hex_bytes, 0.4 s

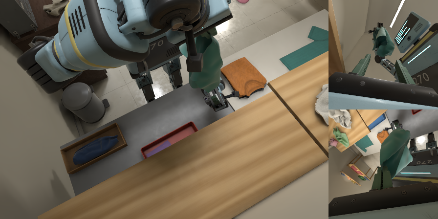R 80 353 325, 41 81 42, -86 50 -11, 2. L 139 717 367, -36 -92 -12, -32 0 95, 65. Base. Camera 1045, -5 93 37, 100 6 0

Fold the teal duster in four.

8048027FA80270F808F90800800800800800800690800800800
